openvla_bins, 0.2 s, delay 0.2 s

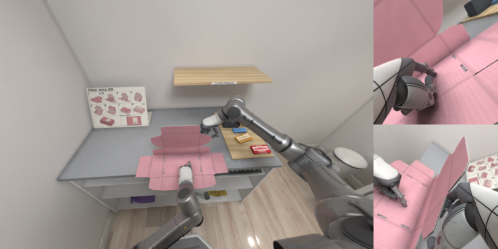R 116 71 689, 3 74 67, -100 -3 8, 23, tips 15 23 122, 17 77 124, 7 47 80, -11 43 71. L 5 289 712, -2 46 89, 8 89 -46, 0, tips 27 -85 102, 31 -120 131, 5 -44 70, -11 -41 63. Base. Head -7 42. Camera 681, 0 -74 -68

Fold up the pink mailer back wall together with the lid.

122 153 136 128 121 115 58 128 128 128 128 129 128 128 128 128 128 128 128 128 128 128 128 128 128 0 128 128 128 128 128 128 128 128 128 128 128 128 128 128 128 128 128
